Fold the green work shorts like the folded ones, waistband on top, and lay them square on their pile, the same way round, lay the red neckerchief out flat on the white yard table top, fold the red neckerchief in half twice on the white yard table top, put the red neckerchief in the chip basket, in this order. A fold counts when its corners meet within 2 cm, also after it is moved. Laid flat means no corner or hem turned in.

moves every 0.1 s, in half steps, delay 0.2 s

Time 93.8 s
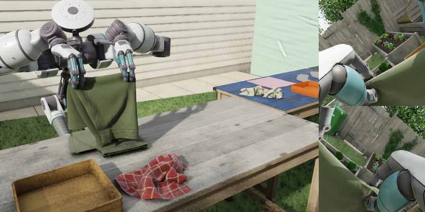C519 R418565517514594468555466424002t521546652i534568655m506568655e287561560 L463565537515594469468535588001t523451652i530429654m506431654e503554676

Rt504528489
Rm502488494
hold
hold
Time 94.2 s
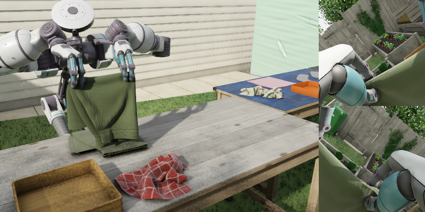C519 R418564517514594468555466424001t521546652i534568655m504567655e286561560 L463565537515594468468535588001t523451652i530429654m506431654e503554676

hold
hold
hold
hold
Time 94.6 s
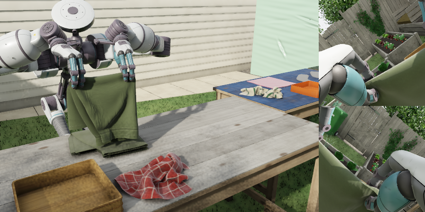C519 R418564517514594468555466424001t522546652i534568655m505568656e286561560 L463565537515594468468535588001t523451652i530429654m506431654e503554676

hold
hold
hold
hold
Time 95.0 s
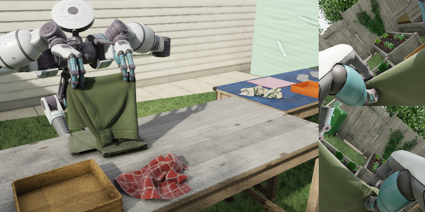C519 R418565517514594468555466424001t522546652i534568655m505568656e286561560 L463565537515594468468535588001t523451652i530429654m506431654e503554676

hold
hold
hold
hold
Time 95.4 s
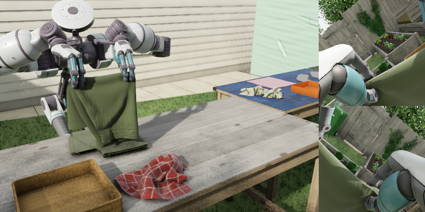C519 R418565517514594468555466424001t522546652i534568655m505568656e286561560 L463565537515594468468535588001t523451652i530429654m506431654e503554676

R501500498 L501500498
R506500492498500499500 L506500492498500499500
R513502482497500498500 L514502483497500498500
R520504472492500497500 L522504472492500497500
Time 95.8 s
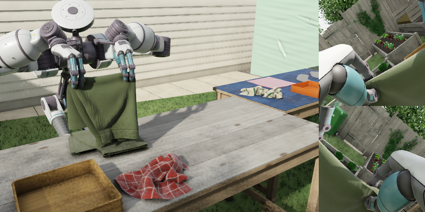C519 R418565516514594468555466424001t522546652i534568655m505568656e287561560 L463565537515594468468535588001t523451652i530429654m506431654e503554676

R527508465491500496500 L528508464491500496500
R528514464489498495500 L529516462488500496500
R525522464487500494500 L527522465486500495500e499522494
R521532471487500494500 L522532472487500494500e503526502
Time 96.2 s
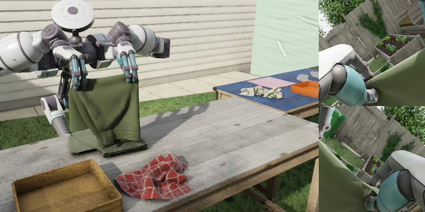C519 R422565511516592465554462425001t522546652i534568655m505568656e289562559 L467566532516592465468539587001t523451652i530429654m506431654e502556674

R516538477487500494500 L518538478487500494500e503530500
R507546490487498494500e488522504 L510548490489500495500e507542507
R500550503487500494500e478524507 L502552501486500495500e513546516
R495550514487500494500e474524509 L494550513486500495500
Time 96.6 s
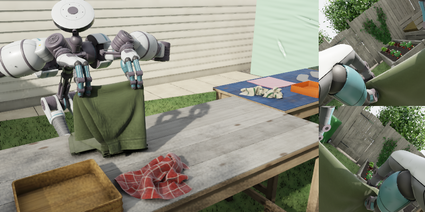C519 R427571505519588458553454428001t522546652i534568655m505568656e291566558 L471572525519588458470547583001t523451652i530429654m506431654e502561674

R491548520487500494500e471526509 L491548520487500494500
R489548526489498495500 L490546525489500495500
R488548528489500495500 L488550528489500495500
R489546526487500494500 L488546528487500494500
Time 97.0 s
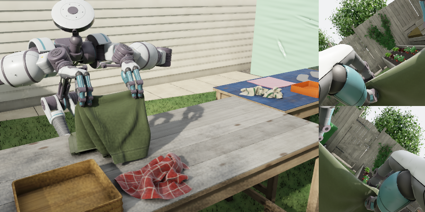C519 R426581506523584450551446433001t522546652i534568655m505568656e286571560 L471581526523584450472555579001t523451652i530429654m506431654e505570677

R488546528486500495500 L488546528487500494500
R485544531486500495500 L486544530487500494500e509546529
R484542533487500494500 L485542531487500494500e509542529
R483538537489500495500 L485540536487500494500e508542530
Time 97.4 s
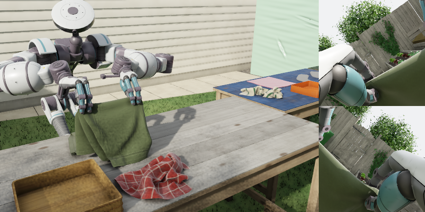C519 R424590511526578443549438438001t522546652i534568655m505568656e281577562 L469591531526578443474562574001t523451652i530429654m506431654e507580682

R482538539491500496500 L483540537489500495500
R484532540491500496500 L482532539491500496500
R483532542491500496500 L481532541492500497500
R483526537492500497500 L482526536492500497500e504530525
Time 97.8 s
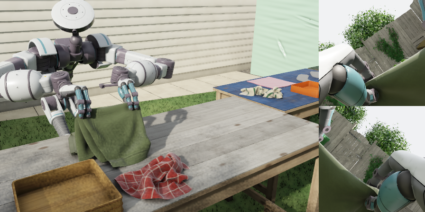C519 R421597518529572437546432443001t521546652i534568655m505568656e276581564 L466598538529572436477570568001t523451652i530429654m506431654e509589688

R484524533494500498500 L487522532492500497500e504524522
R487516525494500498500 L490516525
R492512519 L492514519497500498500
L496506509
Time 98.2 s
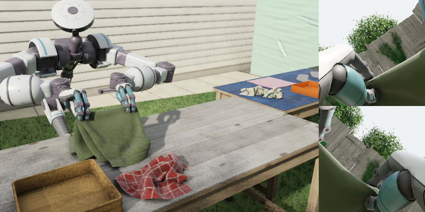C519 R418603525531568433544428447001t521546652i534568655m505568656e273584566 L463603545530567432478574564001t523451652i530429654m506431654e510596694

hold
R500500500
hold
hold
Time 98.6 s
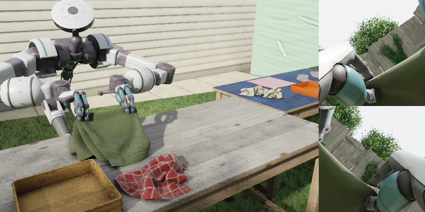C519 R417605527531566432544426448001t521546652i534568655m505568656e272585567 L462605548531566431479575563001t523451652i530429654m506431654e510598695

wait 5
R497504508498500499500 L497504508
R494510515497500498500e496500502 L493510517498500499500
R491520526497500498500e493504503 L490518525497500498500
R490522532495500497500e492508504 L489522529494500498500
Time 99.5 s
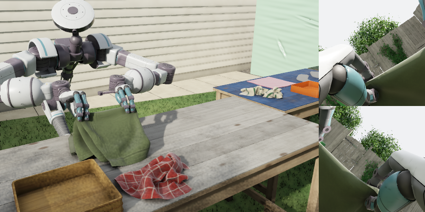C519 R416605528531566432544426449001t521546652i534568655m505568656e272585567 L461606548531566431479575563001t523451652i530429654m506431654e510598696

R487526535494500498500 L488526534492500497500
R486524534492500497500 L486524534492500497500e500524524
R486526534492500497500 L486526534495500497500
R487526532492500497500 L487524532495500497500
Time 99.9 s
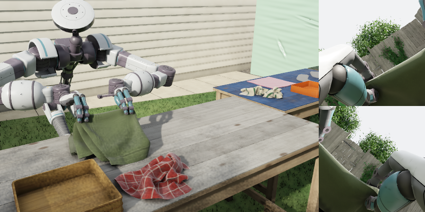C519 R414609534533563429543423452001t521546652i534568655m505568656e270587568 L459610554532562429481578560001t523451652i530429654m506430654e510603700

R487526535494500498500 L488526534495498497500
R488526534495500497500 L487526532494498498500
R488526534495500497500 L487524532494500498500e498524523
R487526532494500498500 L486526534492500497500e500520524
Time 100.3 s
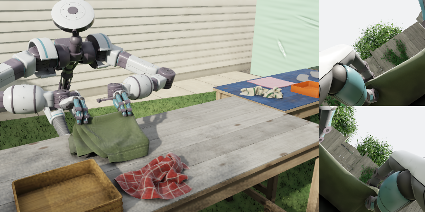C519 R412614541534559426541420455001t521546652i534568655m505568656e269590569 L456615561533559427482580557001t523451652i530429654m506430654e510608705

R488522531494500498500 L488522531e499518522
R489520526 L489522526495500497500
R492514521497500498500 L492514519
R494510515 L495512514
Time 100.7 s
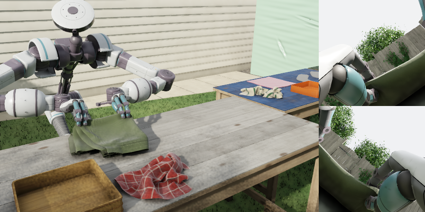C519 R409619547535555424539418459001t521546652i534568655m505568656e268593570 L454620567534556424483583553001t523451652i530429654m506430654e510613709

L497504508
hold
hold
L500500500
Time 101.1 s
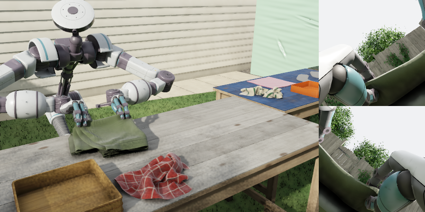C519 R408621550535554423539417460001t521546652i534568655m505568656e268595571 L453621570535554424484584552001t523451652i530429654m506430654e509615712

hold
R501494496502500501500 L503494495502500501500
R506482485508500503500 L506482485505500503500
R511466471513500506500 L512466472511500505500e509462474
R516454460517500507500 L515454462517500507500e512444462
R518446454519500508500e505456486 L520446455519500508500e513434458
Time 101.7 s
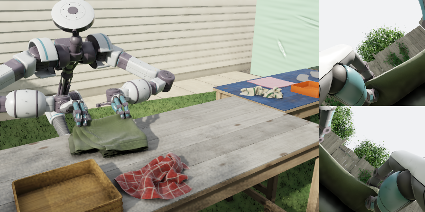C519 R409620548535556424540418458001t521546652i534568655m505568656e268594571 L454620568534556424483583554001t523451652i530429654m506431654e509614711

R519444452520500509500 L519444452520500509500e508436457
R520442451520500509500 L522444452519500511500e506434460
R520444451520500509500 L522444452517500510500e503432458
R519446449519500508500 L522444452519500508500
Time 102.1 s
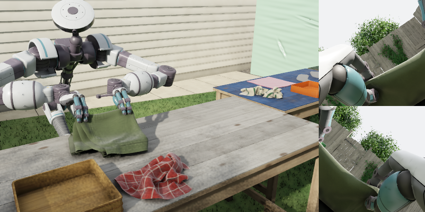C519 R412611540531567432544427448001t521546652i534568655m505568656e269586568 L457611560531566432479575563001t523451652i530429654m506431654e511603703

R520446448520500509500 L522444452520500509500
R521446449520500509500 L520444451520500509500
R523444450520500509500 L523444450520500509500
R523446450519500508500 L523446450520500509500e488432457
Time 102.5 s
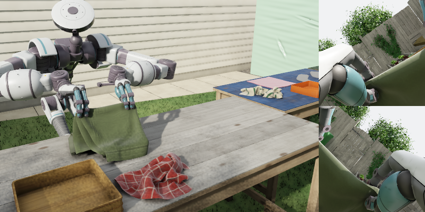C519 R416600530526577442548438439001t521546652i534568655m505568656e273580566 L461601551526577442475564573001t523451652i530429654m506431654e511589694

R521446449519500508500 L523444450520500509500e487428459
R523448447520500509500 L523444450520500509500
R521448446523500509500e544466482 L523446450520500509500
R524448446523500509500 L524448449522500511500
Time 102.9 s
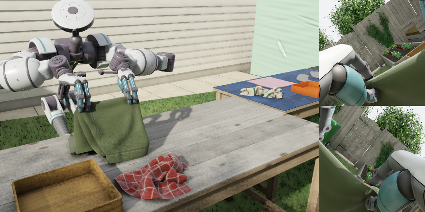C519 R420590521521586454552450431001t521546652i534568655m505568656e280574562 L465591541521586454471551581001t523451652i530429654m506431654e509576685

R524446446522500511500 L524448449522500511500
R524450446524500512500 L525448447524500512500
R524450446525502510500 L525448447524500512500
R523454447525502510500 L524450449525500510500
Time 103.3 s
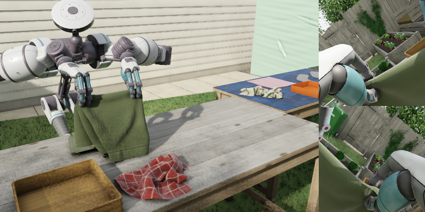C519 R425580511515594468555466424001t521546652i534567655m505567655e291568558 L470581531514594468468535588001t523451652i530429654m506431654e503565675

R519458452522500511500e567464489 L521456453523500509500e441446438
R515466462519500508500e557466492 L517464463519500508500e445454446
R511474474514500508500 L511474474515500506500e455466460
R508484486509500504500 L508484486509500504500
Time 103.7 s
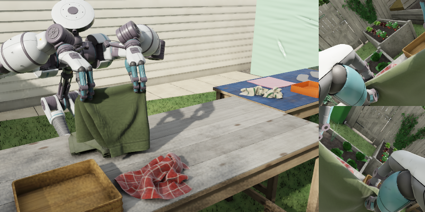C519 R429572501507599486557484419001t521546652i534567655m505567655e305562555 L474572521506599485466516593001t523451652i530429654m506431654e492554662

hold
R500496497
hold
hold
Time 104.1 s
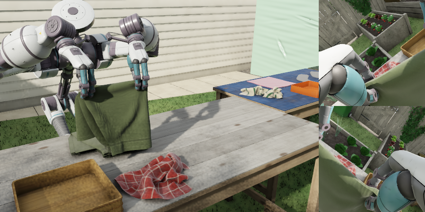C519 R431568497504600494558493419001t521546652i534567655m505567655e311559555 L476568518502600493466508594001t523451652i530429653m506431654e486550656

hold
hold
hold
hold
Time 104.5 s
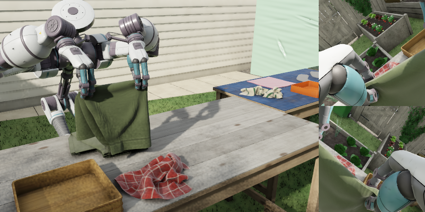C519 R431568497504600493558492419001t521546652i534567655m505567655e311559555 L476568518503600492466508594001t523451652i530429653m506431654e486550656

hold
hold
hold
hold
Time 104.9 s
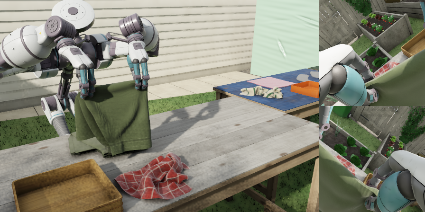C519 R431568497504600493558492419001t521546652i534567655m505567655e311559555 L476568518503600492466508594001t523451652i530429653m506431654e486550656

hold
hold
hold
hold
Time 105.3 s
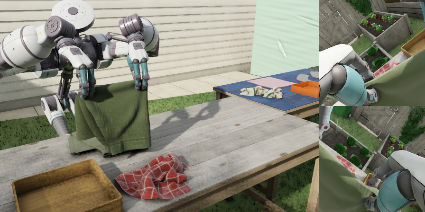C519 R431568497504600493558492419001t521546652i534567655m505567655e311559555 L476568518503600492466508594001t523451652i530429653m506431654e486550656

hold
hold
hold
hold
